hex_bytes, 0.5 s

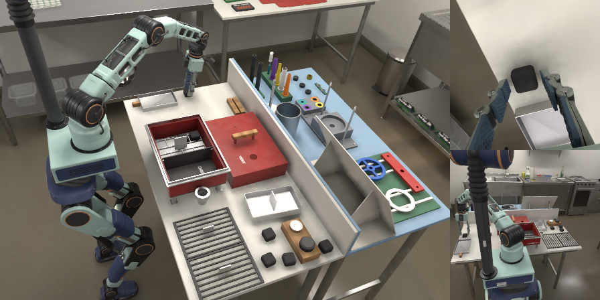R -110 1099 1533, -16 99 -5, 33 0 -95, 54. Base. Camera 1940, 4 70 71, 100 -6 0

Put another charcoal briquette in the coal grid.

80E7FD84A7FC7F9800F4C800800800
